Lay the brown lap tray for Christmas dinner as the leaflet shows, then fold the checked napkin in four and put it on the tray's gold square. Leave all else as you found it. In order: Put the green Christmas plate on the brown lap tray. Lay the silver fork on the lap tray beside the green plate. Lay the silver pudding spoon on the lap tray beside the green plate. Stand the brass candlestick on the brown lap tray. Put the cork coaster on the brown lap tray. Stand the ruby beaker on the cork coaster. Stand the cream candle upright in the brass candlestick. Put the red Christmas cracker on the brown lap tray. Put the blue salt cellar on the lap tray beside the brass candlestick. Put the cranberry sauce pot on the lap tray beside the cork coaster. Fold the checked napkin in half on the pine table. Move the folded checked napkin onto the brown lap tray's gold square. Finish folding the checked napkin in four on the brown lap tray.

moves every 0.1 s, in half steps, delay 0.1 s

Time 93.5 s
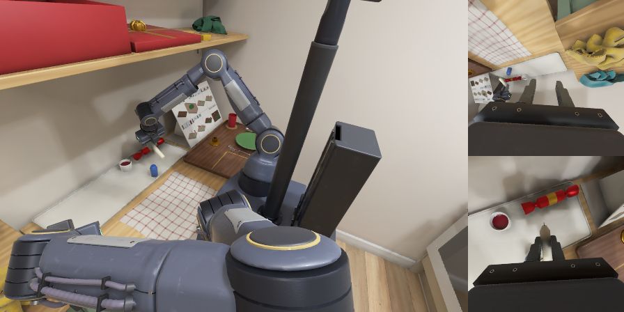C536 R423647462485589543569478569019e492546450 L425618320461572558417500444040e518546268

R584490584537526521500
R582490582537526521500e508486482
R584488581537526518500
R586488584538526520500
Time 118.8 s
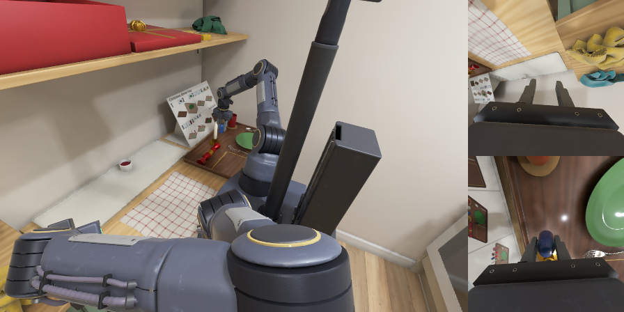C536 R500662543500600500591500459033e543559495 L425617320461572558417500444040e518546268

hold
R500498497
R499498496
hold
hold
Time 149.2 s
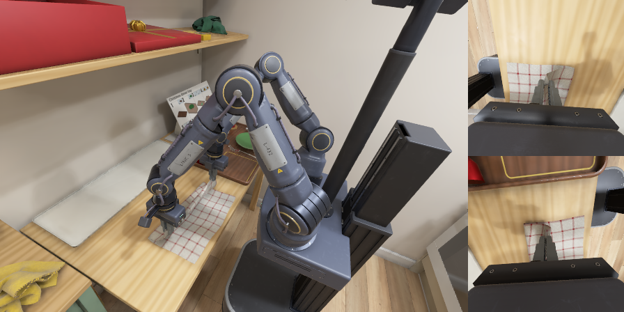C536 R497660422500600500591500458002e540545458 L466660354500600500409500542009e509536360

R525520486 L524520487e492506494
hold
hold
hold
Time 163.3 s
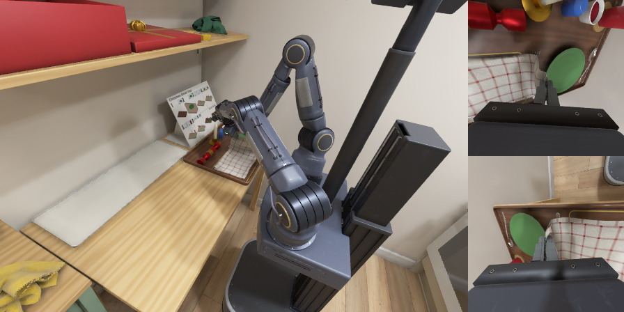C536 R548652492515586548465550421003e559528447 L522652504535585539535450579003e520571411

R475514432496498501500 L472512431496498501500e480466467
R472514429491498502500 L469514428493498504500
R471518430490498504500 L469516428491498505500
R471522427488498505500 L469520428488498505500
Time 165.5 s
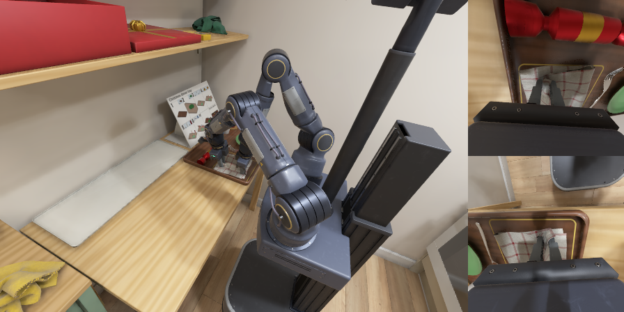C536 R532674457503598521462520410015e542539440 L505673468522596514538478590016e517565406

hold
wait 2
R493500482491500505500 L494498484490500504500
R487498466481500509500 L488496468481500509500
R486486459479500510500 L486484462479500510500
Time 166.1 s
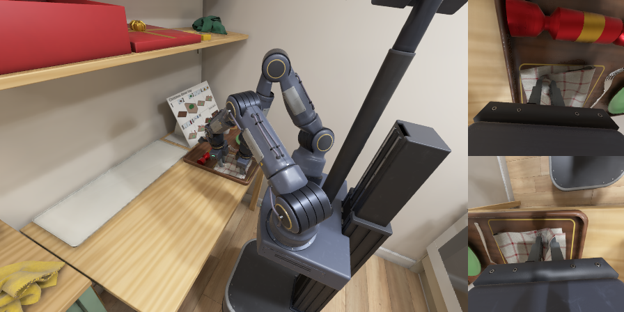C536 R531674456502598518462517409016e543539442 L505673467521597511538481591016e517565406

R486470462481500509500 L486468462481500509500
R489446472488500505500 L488446471487500506500
R493424482 L496426483
R496412483 L495412486
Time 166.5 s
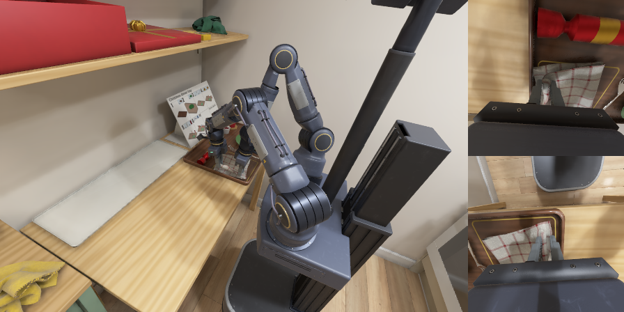C536 R528667449496600505461504408016e552534453 L502667460516599498539495592016e522561406

R496412483 L494410484e512452468
R495424486 L494422484e512460474
R495440488 L497440487e509472479
R498466491 L499468493
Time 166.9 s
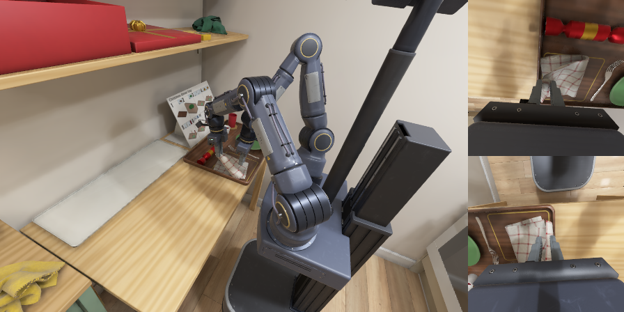C536 R527649446496600505461503408016e571526458 L501648457515599498539496592016e524550399

L500490497
hold
hold
hold
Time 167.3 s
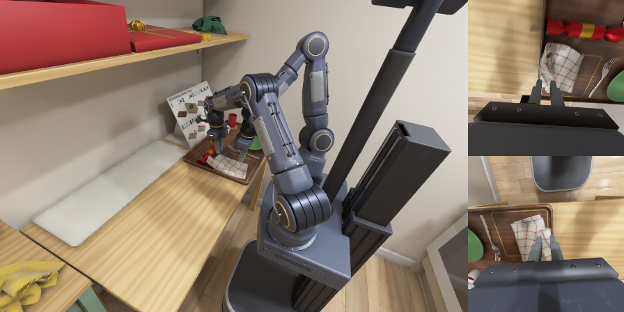C536 R527645445496600505461503408016e575525458 L500644457515599498539496592016e525548398

hold
hold
hold
hold
R490520516498492501524 L489520509500496500512
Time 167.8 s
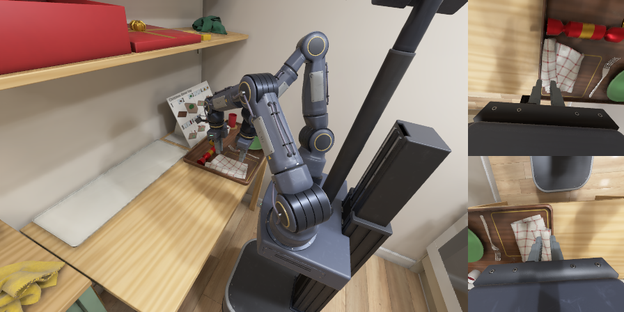C536 R527645445496600505461503408016e575525458 L500644457515599498539496592016e525548398

R481540533498486501500 L477540523497492500500
R476552542497484500500 L470554529497490500500
R476550542496482501500 L470554529498488501500
R478546538497484503500 L473548526497488503500
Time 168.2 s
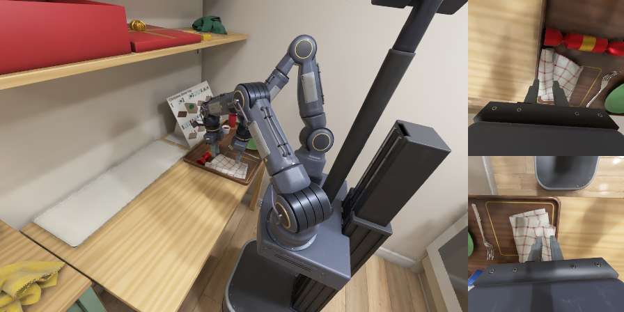C536 R522654452496600503471501404022e567528462 L495653462516599497533498594028e522557403

R482540531498486501500 L479540521497492503500
R490524519 L486526512498496501500
R497506505
hold
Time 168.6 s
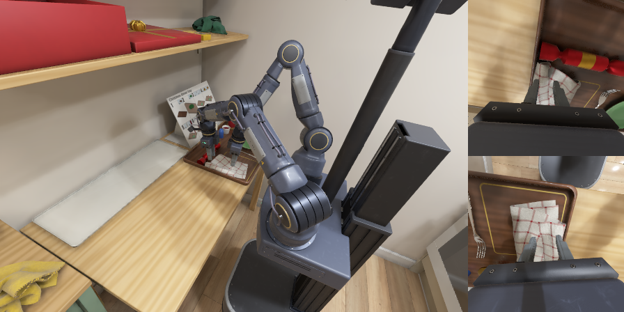C536 R519661458495600501479499402040e560534467 L491661466515599496528500596028e519567408

hold
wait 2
R500498497 L500498497
R499498496
hold
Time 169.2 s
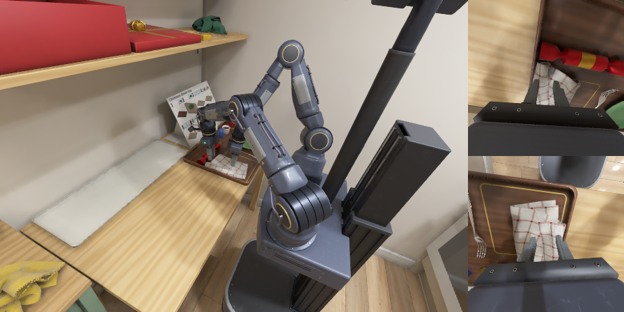C536 R519661458495600501478500402040e560534467 L491661466515599496528500596028e519567408

R500498497500498500500
hold
hold
R503520500498500501500 L502514499500508500500
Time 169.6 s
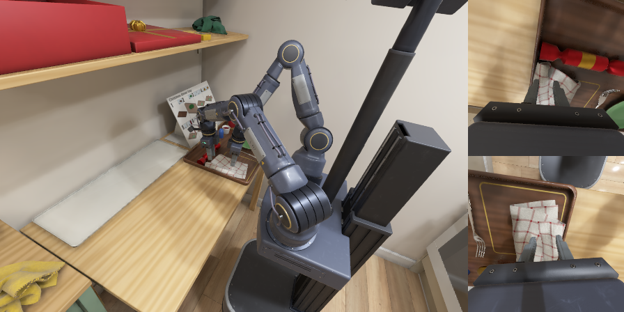C536 R519661458495600501479500402040e560534467 L491661466515599496528500596028e519567408

R503538503 L504530499500514500500
R500544503497500500500 L504538499502514499500
R498536501 L503532497502510499500
R502530499 L503526497
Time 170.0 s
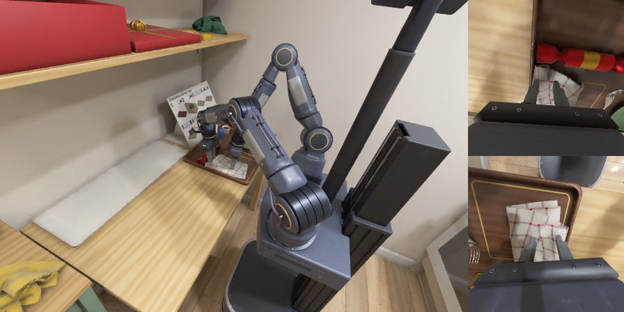C536 R519667459495600499479498402040e555538468 L491666466515599495535499593028e518571409

R502522499 L502522499
R502520499 L500518497
R500518497 L500516497
R500510497 L500510497
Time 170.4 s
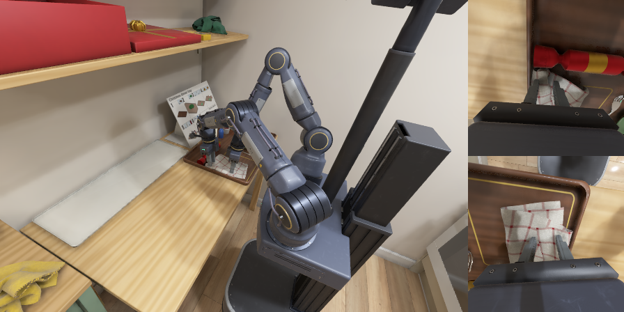C536 R519673459495600499479498402040e549541468 L492671466515599495537499593028e517574410

hold
L502498499
hold
R502500499500500500495 L502498499500500500495
R500500494498500501500
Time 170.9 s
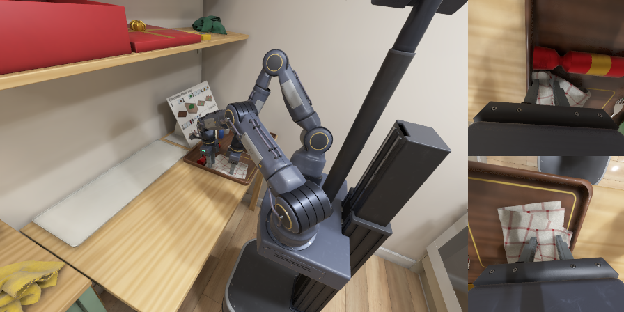C536 R519675459495600499479498402040e548542467 L492673466515599495537499593028e517575411

R499500490496500501495 L500498497501500502495
R499498490 L500498494
R499498490 L500498494500500500495
R499500490500502500495 L500500494
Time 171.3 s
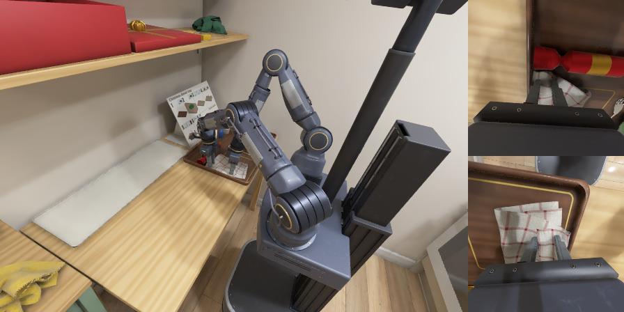C536 R519675458494600497479496402035e548543468 L491673466514599495537499593023e517574410

R499500490 L500500494500500500495e504502505
R499498490500500500495 L499498493
R499498487500500500504 L500498494500502500495
R499500487500500500504 L498498494
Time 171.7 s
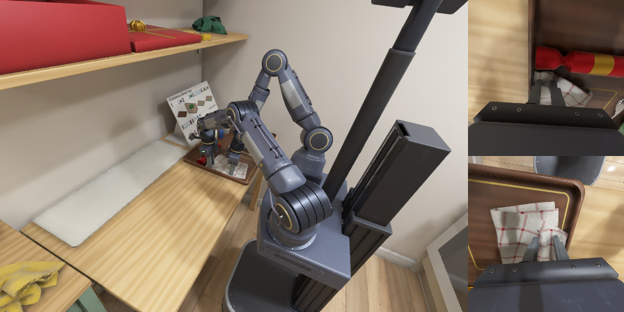C536 R518675456494600497479496402029e547543467 L491673465515599495538499593013e517574411

R499500490500500500504 L498498494500500500496
R500498494500500500504
R502498496500500500504 L500498497500500500497
R502500499501500502504
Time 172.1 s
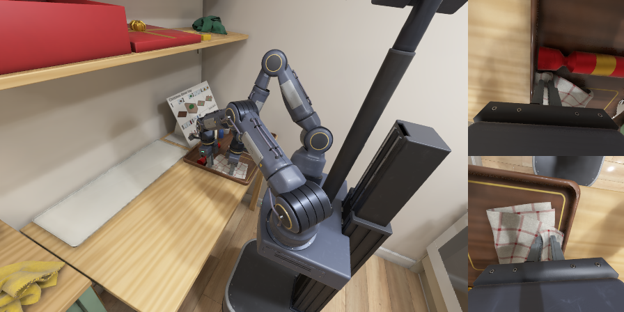C536 R518675455494600497479495402017e547543466 L491673464515599494538500593003e517574410

R502500499501500502504 L502500499501500502497
R500500497500500500504
R500498497500500500504 L502498499500500500500
R502500499500500500504 L502500499500500500504
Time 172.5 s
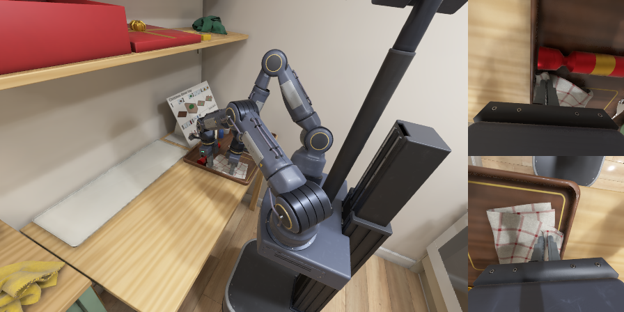C536 R518675455494600497479496402007e547542465 L491673464514599495538499593002e517573410

hold
R502502499500500500504
hold
R500500497500498500504 L500498497
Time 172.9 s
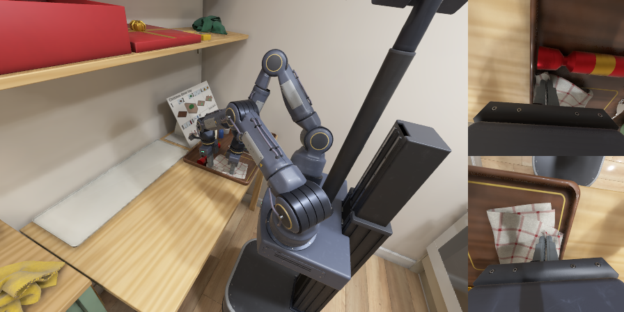C536 R518675455493600497479495402003e547542466 L491673464514599495538499593003e517574410

hold
hold
hold
R503486500502500499500 L502486499
R505468503502502499500e529484512 L504472502
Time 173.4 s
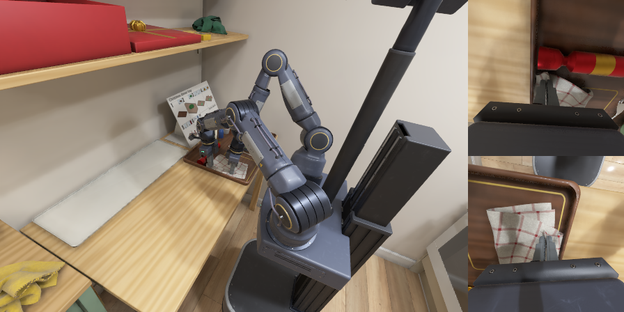C536 R518675455493600497479495402003e547542466 L491673464514599495538499593003e517573410

R508458506506506498500e534474500 L507464508504500499500
R511460509511510498500e527472479 L509464511506498498500
R512458511517514496500e521470463 L513464512510498496500
R515458514519518494500e520470456 L516462515514498495500
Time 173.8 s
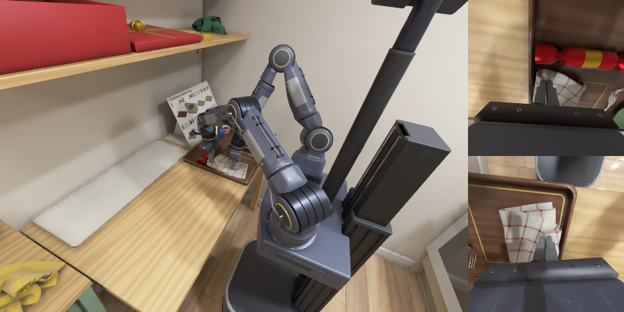C536 R519667456495600501475500403003e553537465 L492667466515599497537497593003e518570409

R513464512517516496500e515476463 L514466517516498494500
R511474509514512495500e512484474 L513474512512498495500
R507486505e505494485 L508484506506500498500
R503494500e500498494
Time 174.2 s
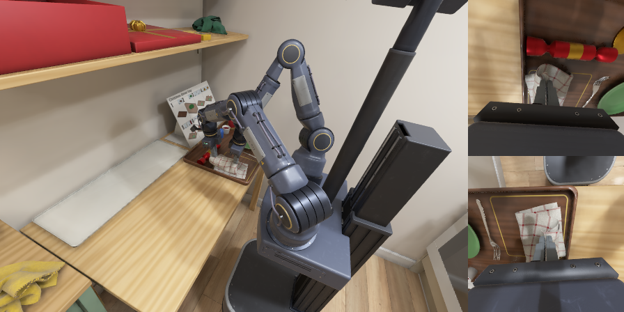C536 R522660459499599514465512407003e557532457 L495660469519598507536487592003e517564406

Re498500501
hold
hold
hold
R512478508509502498500 L512478511509502498500
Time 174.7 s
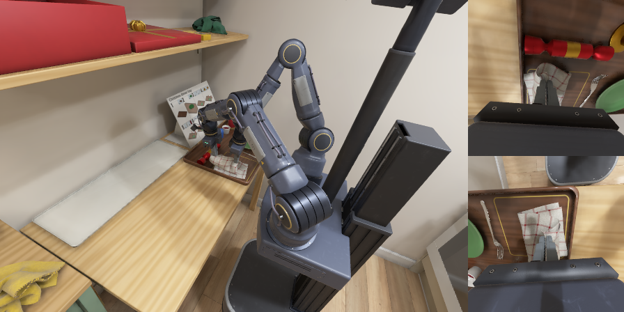C536 R522659459500599514464513408003e557531457 L495659470519598507536486592003e517564405

R524456522516504494500 L525456526516504494500
R531444526519506491500 L533442532519504491500
R533444529519506491500 L533444535519504491500
R533446535519506491500 L533446538519504491500
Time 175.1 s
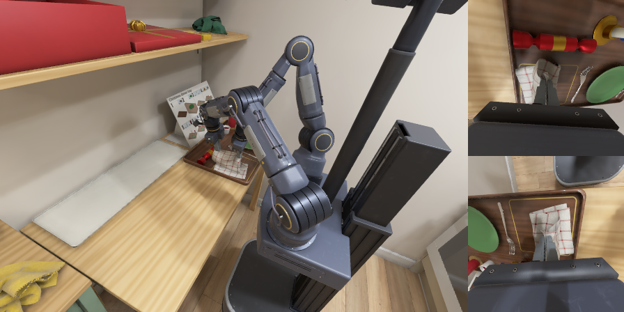C536 R526652463504597523463523410003e564528454 L500652474523596516537476590003e517560403

R536450538519504491500 L535452541518504493500
R537456542518502493500 L537456545518504493500
R538462544516502494500 L539460548516502494500
R539468548513502494500 L541466550513502494500e516506515
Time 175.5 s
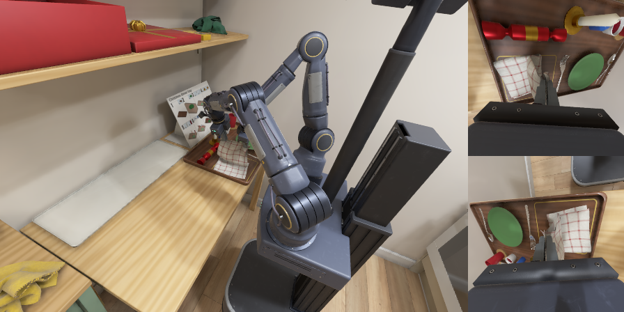C536 R533641472510593535462536415003e574524454 L507641483529592527538463585003e518557401

R539476551513502494500 L540476552512502495500
R540488552512502495500 L540488555510502496500
R539498554509502495500 L539498557510502496500
R536510554506504498500 L537510555507502496500
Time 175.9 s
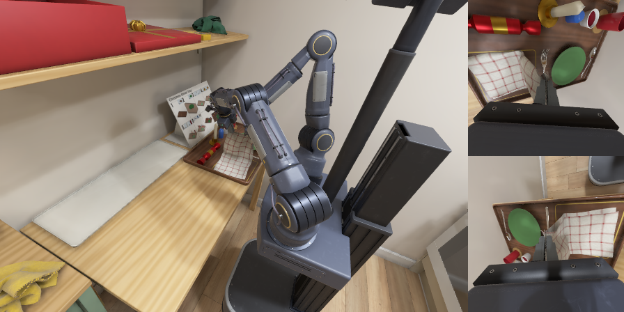C536 R542637483514589543462545419003e582522456 L516636495533588534538454581003e521560405

R533518550504502499500 L535518552506500498500
R531520545504502499500 L531522547504500499500
R529520539504502499500 L528520542504502499500
R516512521 L516512521
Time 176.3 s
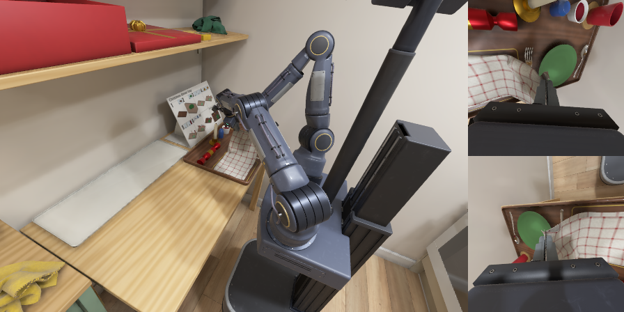C536 R549640495516587546462549421003e582523459 L523640507535586537538451578002e524570413

L505502503
hold
L500498497
R502498499
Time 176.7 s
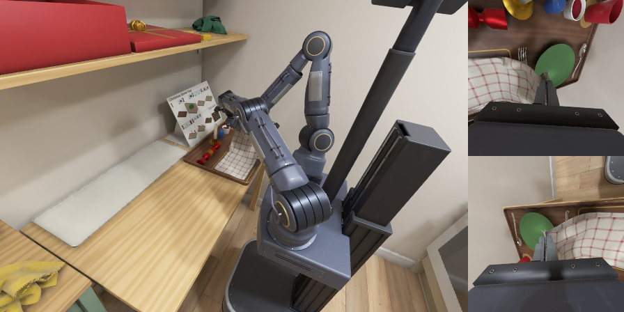C536 R551642497517587547461550422003e580524460 L525641510536585538538449577002e525573415

hold
hold
R505498506 L505498506
R509498513 L507498515
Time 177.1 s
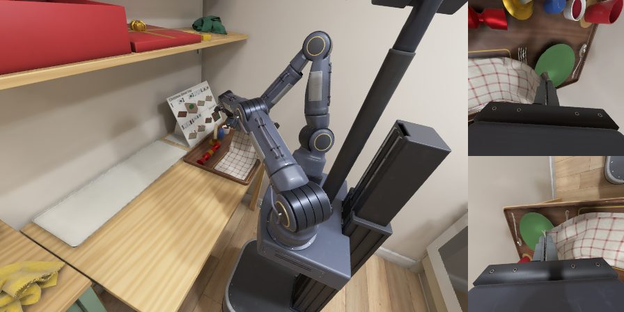C536 R551642498517587547461549422003e580524460 L525642510536585538538450578002e525573415

R506498510 L508498512
hold
R500498497502500499500
hold
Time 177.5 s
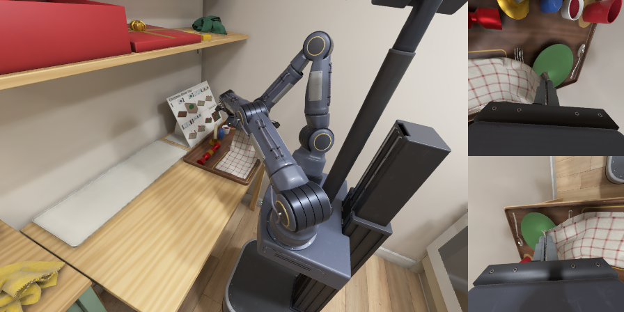C536 R552642500517587547461549422003e581524460 L526642513536585538538450578002e527577417

R502498499
hold
hold
R497522487500498500500 L495522486500498500500
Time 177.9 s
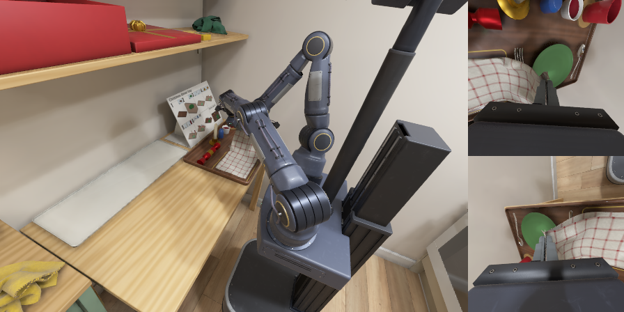C536 R552642500517587547462550422003e581524460 L526642513536585538538450578002e527577416

R492546475500496500500 L490544474500496500500
R488552465500494500500 L487552464500496500500
R487546458 L486544457501496502500
R485532447 L482530446
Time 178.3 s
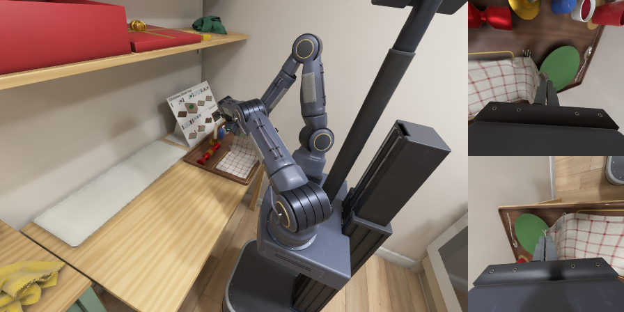C536 R550650496516586548464550421003e570526459 L524649508535585538536450578002e524574414

R479518436498498501500 L479518436498498501500e477462470
R475512429496498501500 L475514429496500501500e479464470
R474514427493500504500 L472514429494500502500
R469518428491500505500 L469516428491500502500
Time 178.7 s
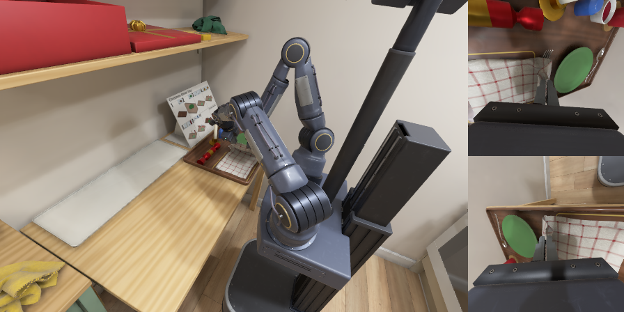C536 R546655483515587547465549420003e560529453 L520655496534586538536451579002e519566408

R468522427488500505500 L468520427488500505500
R471528427484500506500 L470528426485500507500
R472536431481500509500 L472534431481500509500
R475544444479500510500 L474542443479500510500
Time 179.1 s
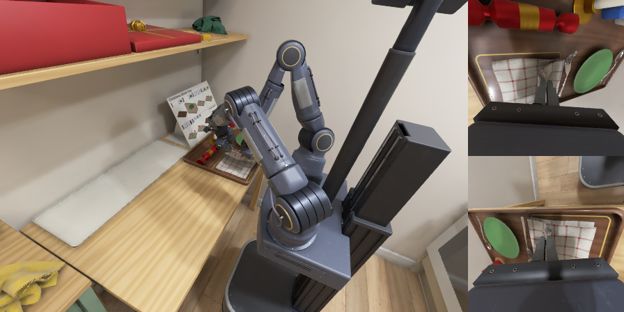C536 R539660468512591539463541417003e554531448 L513660481531590531537458583003e515561402

R480550459477500510500 L479550455477500510500e517518522
R486548472478500508500 L484548469479500510500e521526530
R491540481485500507500 L491540481484500509500
R495524488491500505500 L496522490491500505500
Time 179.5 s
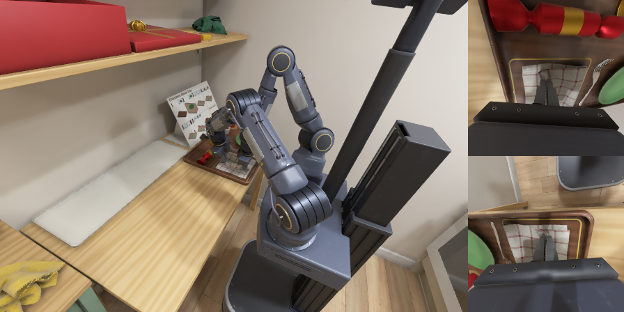C536 R534671459506597524460525412003e546537448 L508670471525595517539474588003e517564405

hold
L500500497
hold
hold
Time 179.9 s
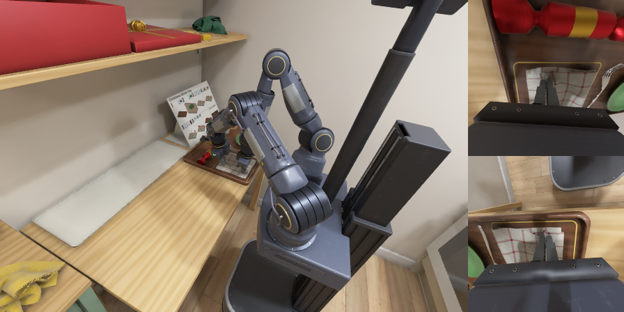C536 R533674458503598521460520411003e544539448 L507673470523596513540478589003e518566407

hold
R499498496491500505525 L499500496490500504526
R498500491481500509500 L498500491479500510500
R497500487477500510500 L497500487476500513500
R497500484478500508500 L495500486478500511500
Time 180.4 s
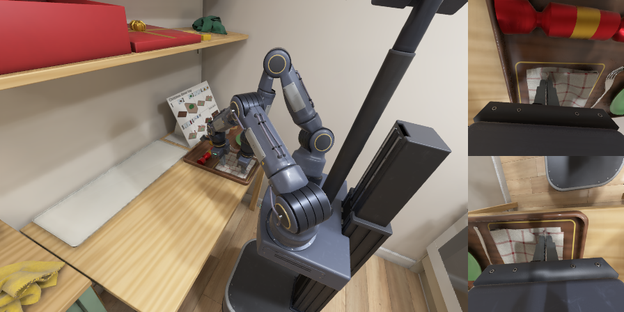C536 R533674457500599514459513410003e546538452 L507673469520598506540486590003e521567409

R496498490485500507500 L497500487484500506500
R499498496
hold
hold
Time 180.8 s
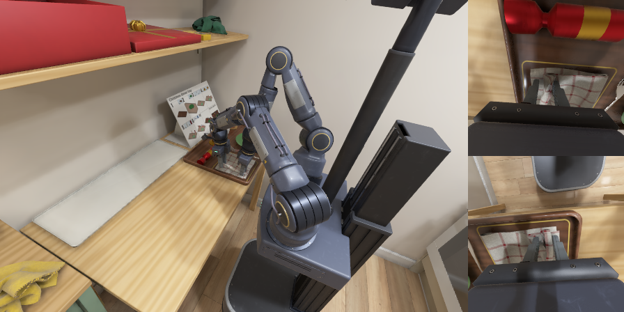C536 R532674455495600503459501409028e549538460 L506673467515599495541498591029e525569412

hold
hold
R497500484496500501500 L494500484497500503500
R491502471493500504500 L488502471493500504500
R487498466493500504500 L488498468493500504500
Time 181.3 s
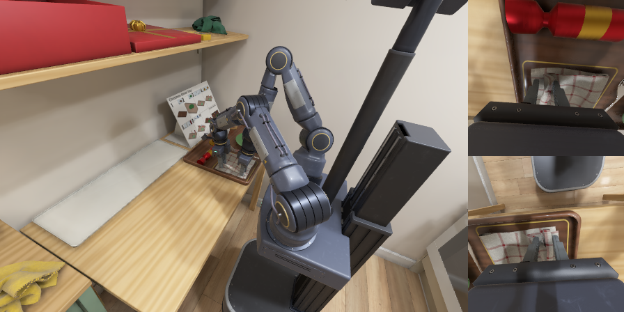C536 R532674454495600502459500409028e549538461 L506673466514599494541499591029e525569412

R487492469493500504500 L488492471493500504500
R493474480491500505500 L492474478491500505500
R497458487493500504500 L497456487493500504500
R501452492496500501500 L501450492496502501500e513476494
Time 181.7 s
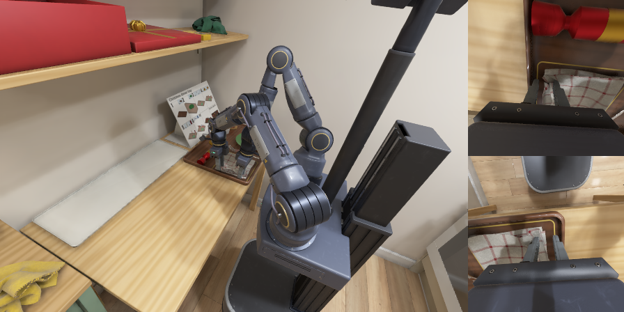C536 R529672448492600496459493409028e552538463 L503671460512599488540506591029e526566411

R499456490 L496456490
R498474491 L498474491
R499492496 L499490496
hold
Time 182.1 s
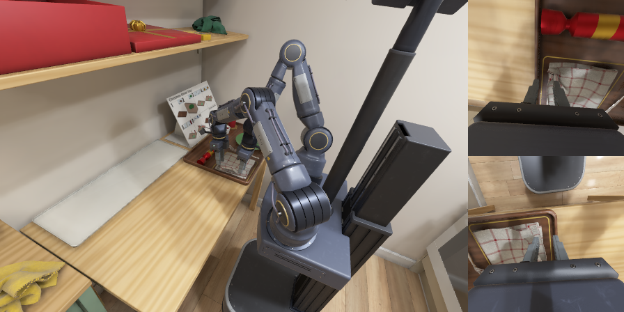C536 R529663447491599494459491409028e562534469 L502662459511598486541508591029e527561410

R502498499
R502494496500500500540 L503494497500500500540
R499478493500500500540 L499470490500500500540
R497460487500500500540 L494444481500500500540
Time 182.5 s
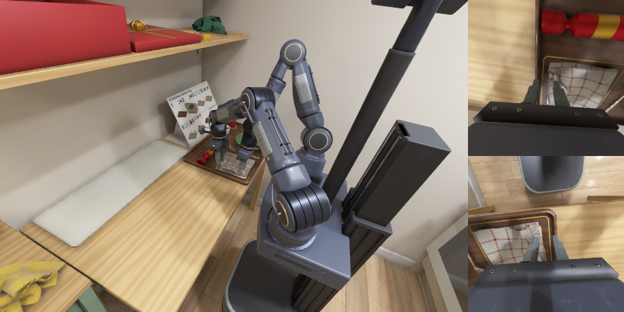C536 R529663447492599494459491409028e562534469 L502662459511598486541508591029e527561409

R493444480500500500540 L487430466501500502540
R488440471500500500537 L479432452500500500533
R482444458 L469442431e495448451
R478452447 L463456418
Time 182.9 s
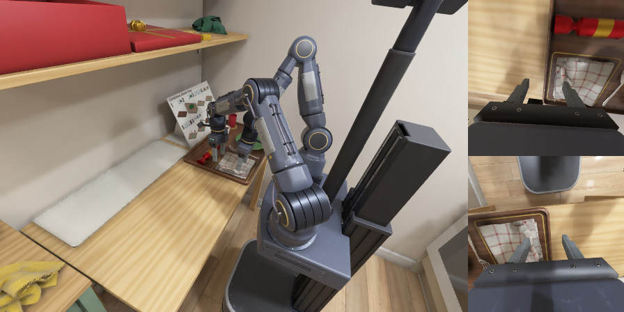C536 R527652443491599494459491409069e571530469 L500649453511599486541508591076e527551402

R475458437 L461464412
R473464433 L461468409
R473470433e476500481 L462470411e490464445
R472470434e474502483 L461468412e492466446
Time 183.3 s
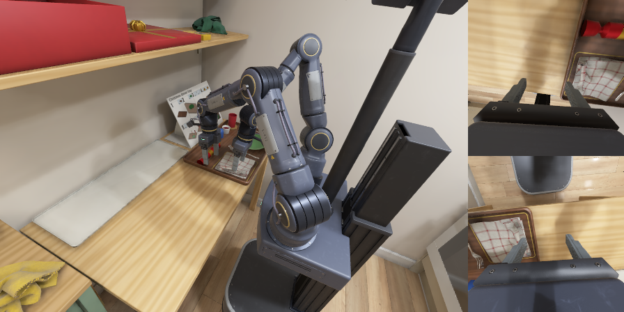C536 R522643431492599494459491409080e571528464 L491641435511598486541508591080e525541390

R477474446 L467472425e493474453
R484482458 L473478439
R493490477 L485486465
R499496493
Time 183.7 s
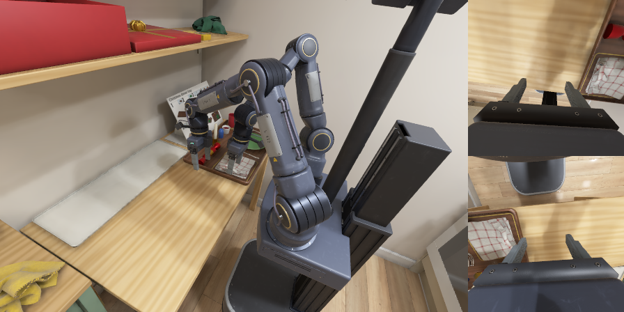C536 R516638419492599494459491409080e567528461 L484636418511598487541508591080e523535379

hold
L503500500
hold
hold
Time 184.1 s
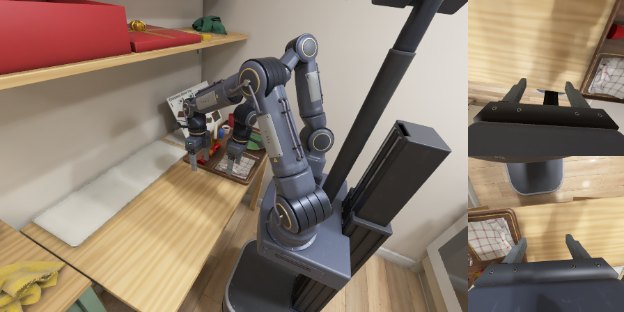C536 R516638419492599494459491409080e566528460 L483635417511598486541508591080e523535378

hold
R501500502
hold
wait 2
R512512529502494499495
